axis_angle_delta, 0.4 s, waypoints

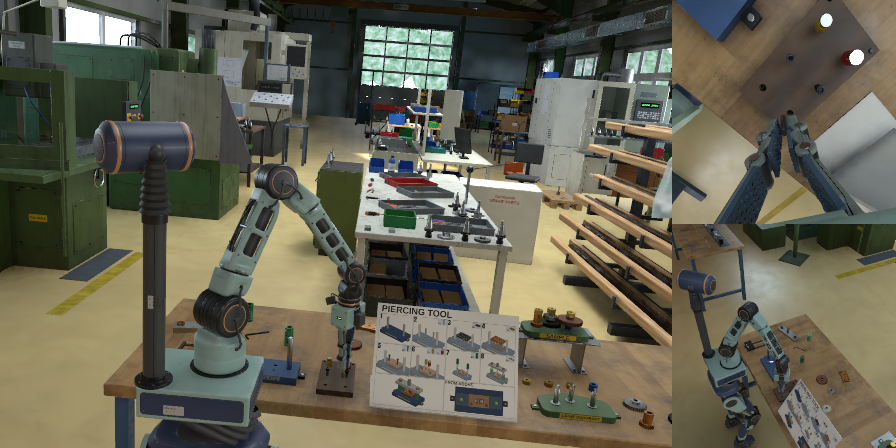R 246 -323 101, 0 0 -100, 85 -53 0, 9. Base. Camera -1385 -309 906, 97 3 -23, 4 -100 8

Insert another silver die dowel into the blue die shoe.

position: -2.4 12.0 6.9; rotation: 0.61 0.79 -0.04 0.3; gripper: 0.0
base: 0.0 0.0 0.0
